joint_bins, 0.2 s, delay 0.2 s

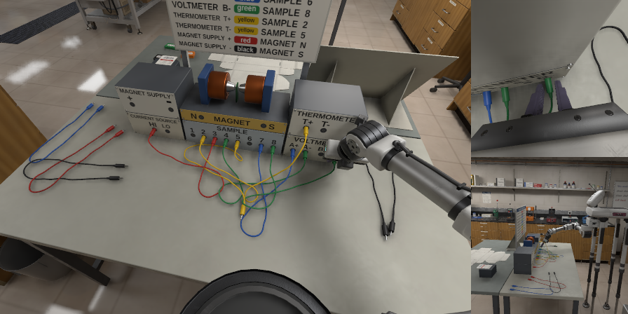R joints 79 94 -100 111 71 -55 39, 772 -191 45, 50 -1 -87, 0 -100 1, 22. Torso joints 604. Base. Head 12 49. Camera 246 16 593, 65 14 -75, 21 -98 0

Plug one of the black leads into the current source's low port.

138 136 139 140 138 121 127 52 128 128 128 128 128 128
